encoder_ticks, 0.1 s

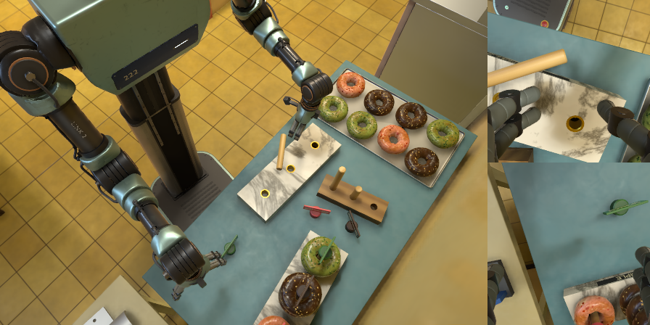R joints 16 -2 92 -2 -108 -90, 499 -228 228, 0 0 -100, 0 100 0, 126, tips 0 -75 146, 12 74 147, -12 74 147. L joints -17 26 105 28 -92 -63, 306 345 131, -10 -5 -99, -34 94 -1, 56, tips 0 37 145, 12 -36 147, -12 -36 147. Torso joints 945. Base. Camera 694 -202 1190, -35 26 -90, 65 76 -3
2232,2031,3092,2031,820,1024,126,0,-75,146,12,74,147,-12,74,147,1853,2344,3245,2367,1004,1327,56,0,37,145,12,-36,147,-12,-36,147,945,0,0,2048

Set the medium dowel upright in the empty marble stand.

2232,2031,3092,2031,820,1024,126,0,-75,146,12,74,147,-12,74,147,1815,2333,3280,2326,1043,1236,56,0,37,145,12,-36,146,-12,-36,147,945,0,0,2048
